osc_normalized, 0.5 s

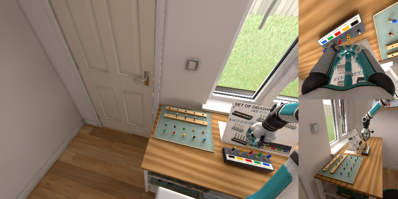R 523 -236 188, 0 0 -100, 99 15 0, 3, tips 0 -10 147, 9 -3 147, 5 8 147, -5 8 147, -9 -3 147. Base. Camera 22 209 845, 70 21 -68, 28 -96 0

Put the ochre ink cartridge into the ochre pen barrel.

[-0.010, -0.003, -0.170, 0.000, 0.000, 0.000, 1.00, 0.000, 0.000, 0.000, 0.000, 0.000, 0.000, 0.000, 0.000, 0.000, 0.000, 0.000, 0.000, 0.000, 0.000, 0.000, 0.000, 0.000, 0.000]
